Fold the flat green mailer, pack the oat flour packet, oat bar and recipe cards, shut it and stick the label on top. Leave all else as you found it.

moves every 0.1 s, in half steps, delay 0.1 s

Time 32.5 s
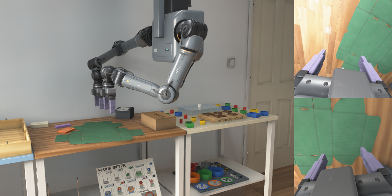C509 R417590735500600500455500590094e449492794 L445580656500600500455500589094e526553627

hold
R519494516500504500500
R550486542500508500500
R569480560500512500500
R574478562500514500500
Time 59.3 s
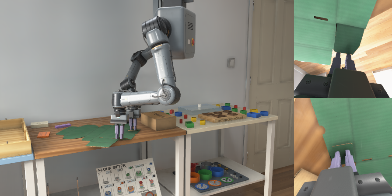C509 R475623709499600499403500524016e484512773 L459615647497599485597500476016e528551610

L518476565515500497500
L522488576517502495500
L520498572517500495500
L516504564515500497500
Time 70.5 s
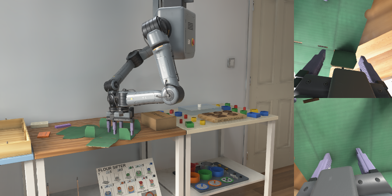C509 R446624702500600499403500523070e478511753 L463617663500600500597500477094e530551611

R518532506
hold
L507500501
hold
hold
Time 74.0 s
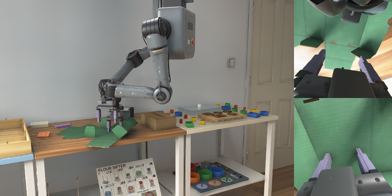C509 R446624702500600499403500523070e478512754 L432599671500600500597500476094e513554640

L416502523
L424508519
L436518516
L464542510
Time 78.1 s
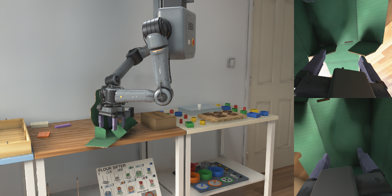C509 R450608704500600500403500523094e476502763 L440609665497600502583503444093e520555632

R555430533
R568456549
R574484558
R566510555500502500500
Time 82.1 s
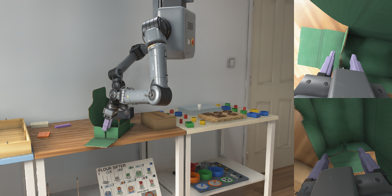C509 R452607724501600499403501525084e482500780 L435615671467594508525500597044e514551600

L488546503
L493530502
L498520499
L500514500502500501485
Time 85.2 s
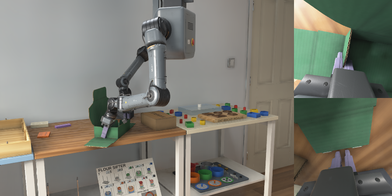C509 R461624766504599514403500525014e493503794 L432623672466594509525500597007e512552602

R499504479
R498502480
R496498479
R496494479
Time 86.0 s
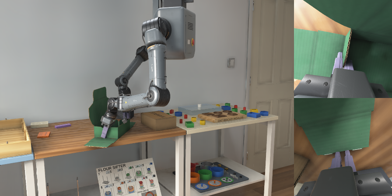C509 R461621765504599514403500525014e493500795 L432623672466594509525500597007e512552602

hold
hold
R494486472488500503500
R492472465482500504500
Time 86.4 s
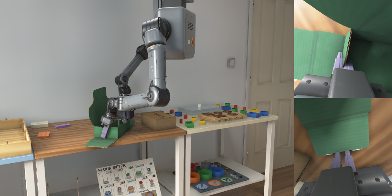C509 R460620765504599514403500525014e493499797 L432623671466594509525500597007e512552602

R491466457479498507500
R490470451479500507500 L510520497
R488498447485500503500
R490530451
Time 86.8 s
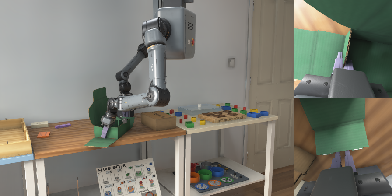C509 R459612759500600502403500525014e495497800 L432623671466594509525500597007e512552602

R495550455
R497556459
R498562458497500500500
R497534478
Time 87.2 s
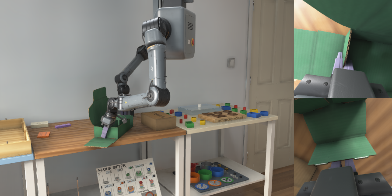C509 R457622750500600500403500524014e493505793 L432623671466594509525500597007e512552602

R497514488
R500502484
R500488487e491490495
R501474486
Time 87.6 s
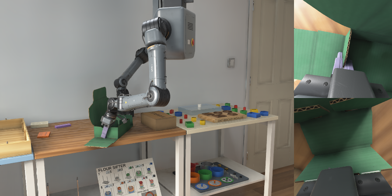C509 R456624748500600501403500525014e491505791 L432623671466594509525500597007e512552602

R499460482
R497452475
R494448465
R495452458498500499530
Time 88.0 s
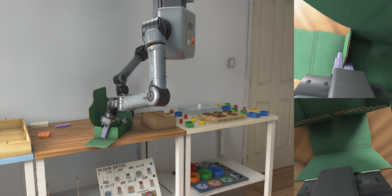C509 R455615745500600500403500525014e490500792 L432623671466594509525500597007e512552602

R502464446496500489500
R511474437493500477500
R517482437490500467500
R518486445490500464500
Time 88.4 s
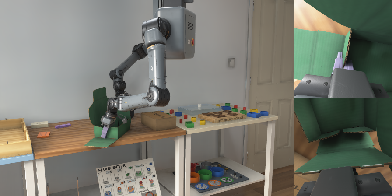C509 R456607732515599496404515524021e484500784 L432623671466594509525500597007e512552602

R512490466493500477500
hold
R504500498
Re495494496
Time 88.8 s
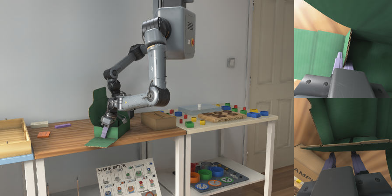C509 R457606728525597493406526524044e481500779 L432623671466594509525500597007e512552602

hold
hold
hold
hold
R501500498498516499500
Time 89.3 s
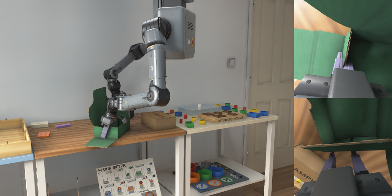C509 R457606728525597493406526524044e481499779 L432623671466594509525500597007e512552602

R499500494500532497500
R498500493500536497500
R497500488497538498500
R497500485497538498500
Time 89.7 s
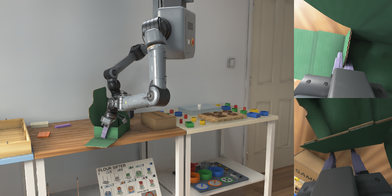C509 R457606728525596487416528547044e483502782 L432623671466594509525500597007e512552602

R494502482496538499500
R492504484497540500500
R495504491500540500500
R493504492502540501500
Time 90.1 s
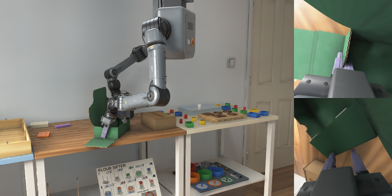C509 R455605725522595480430530565045e487505785 L432623671466594509525500597007e512552602

R493504492502540501500
R495504493500538500500
R494504495499538502500e518510516
R494504495502538501500e514508514
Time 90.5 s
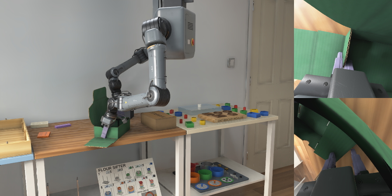C509 R453605724515595474452530582044e491507788 L432623671466594509525500597007e512552602

R494506495506538502500e512510507
R495508496510536503500
R495512496513536503500
R495512493515536504500
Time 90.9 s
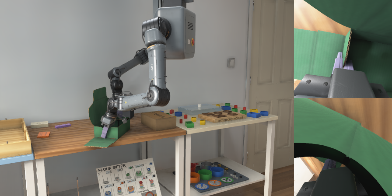C509 R451606722506597477479523595044e492509789 L432623671466594509525500597007e512552602

R495514493516534502500
R497518498517534501500
R497520498517534501500
R498520499518534499500
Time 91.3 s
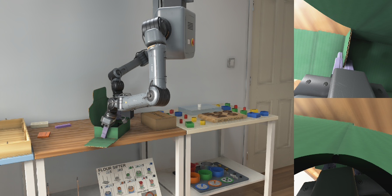C509 R450609721501599487501513599044e491513784 L432623671466594509525500597007e512552602

R497522500518532499480
R498522503517526508500
R498518506515518517500
R497516508511510524500e508506509
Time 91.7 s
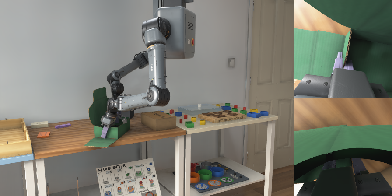C509 R449613721493600501523501597044e490516779 L432623671466594509525500597007e512552602

R494514511510504533500e514502521
R491514505509500537500
R491516505509500537500
R491518508510500536500
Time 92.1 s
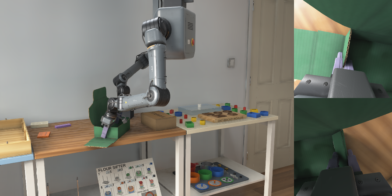C509 R446615724468594508525500597027e494516784 L432623671466594509525500597007e512552602

R491520511511500534490
R493520515516498525486
R496520518519500518500
R499514517515500510500
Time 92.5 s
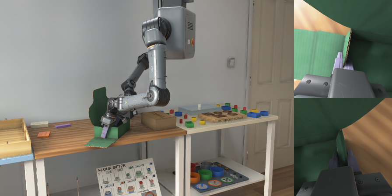C509 R445617725451586515524497597025e494517783 L432623671466594509525500597007e512552602

R501510508
hold
hold
R499510504506500502494
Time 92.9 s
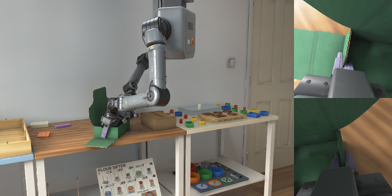C509 R445618726448584518524495597016e494517783 L432623671466594509525500597007e512552602

R498516506506500505500
R501524506
R503528505506500502500
R508530506e493508479
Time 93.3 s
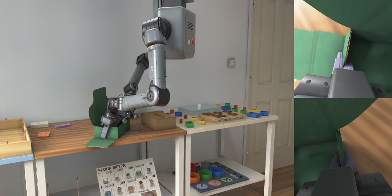C509 R444619727446582518525494597016e493517782 L432623671466594509525500597007e512552602

R509534505e492508478
R509534505
hold
hold
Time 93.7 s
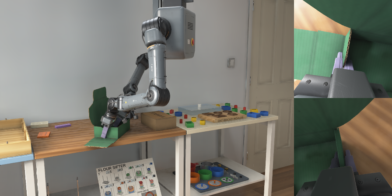C509 R444621727448583519526494596016e493518781 L432623671466594509525500597007e512552602

hold
R506524502501496506490 L507508498500500497523
R506522499495496506500 L507498498
L507494498
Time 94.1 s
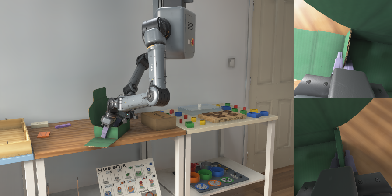C509 R444621727447583517526496597015e493517782 L433623671466594509524500597007e512552602

L507488498
L519458495
L532426492500502497494
L532418485498504499500
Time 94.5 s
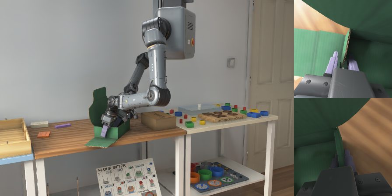C509 R444621726447583515525499597014e492516782 L436614670467594509525500597030e514550599

L523428480497512498500
L507462465489534494500
L491496450483552489500
L484512439481560488500
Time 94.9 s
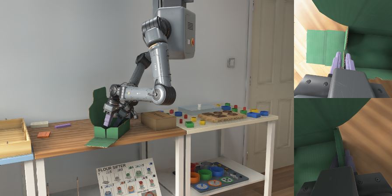C509 R444621726447583515525499597013e492516782 L437604663473596509547505588015e525551604

L484514436480562490500
L484514436479564488500
L481512437479564488500
L481512440480562490500
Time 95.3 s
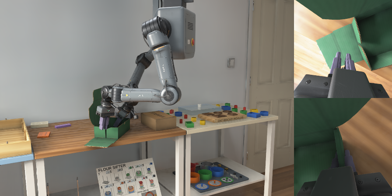C509 R444621726447583515525499597013e492516782 L433607650485599505583510554015e527553623

L483512438480562490500
L483512438480562487500
L483512438479562488500
L481514440480562490500
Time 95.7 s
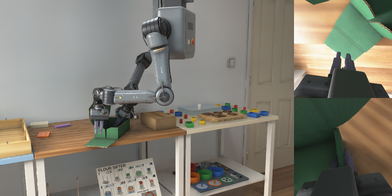C509 R444621726447583515525499597013e492516782 L429609636494600495599507508015e517555626

L485520442481558488500
L489542463488540493500
L496564479492522497500
L503558490
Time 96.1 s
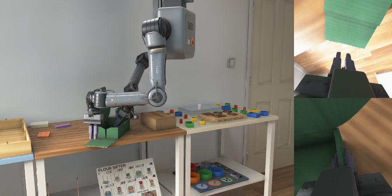C509 R444621726447583515525499597013e492516782 L425618628497599486597500476015e509554613

L505538497
L506524502
L509518505
L511510519
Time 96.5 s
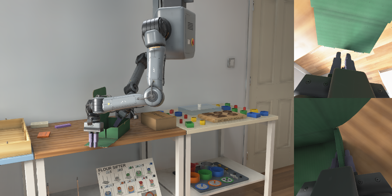C509 R444621726447583515525499597013e492516782 L426625628497599486597500476015e507553607

L512502530
L507500523
L507502521
L505500519
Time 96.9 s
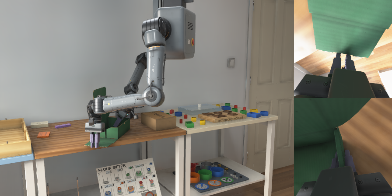C509 R444621726447583515525499597013e492516783 L427625629496599484597500476015e507553606

L505496519
L505492519
L505488519
L505482522508502499500
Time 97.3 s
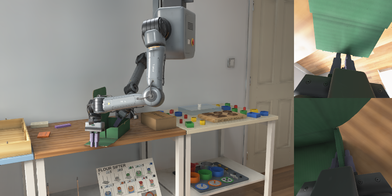C509 R444621726447583515525499597013e492516783 L427623630496599484597500476015e507553608

L507480523510502497500
L507488521
L506498518506500499500
hold
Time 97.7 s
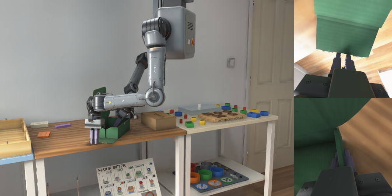C509 R444621726447583515525499597013e492516783 L427619631497599486597500476015e509554613

hold
L507490526511500499500
L509476537517500495500
L511470544519500495500
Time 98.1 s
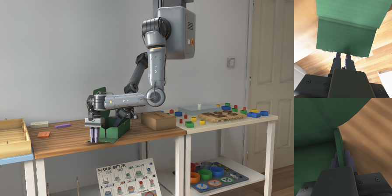C509 R444621726447583515525499597013e492516783 L427615633499600492597499476015e511555621

L513476548521500496500
L514504547
L513530538
L514548534
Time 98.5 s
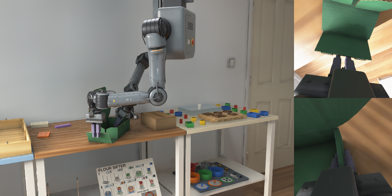C509 R444621726447583515525499597013e492516782 L428615640500600499597500476015e512555630

L515558540503500500500
L515552530
L507528513
L506514515
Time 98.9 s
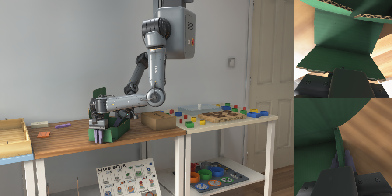C509 R444621726447583515525499597013e492516782 L430624647500600500597500476015e510555620

L506504515
L506488515
L506474518
L507462523
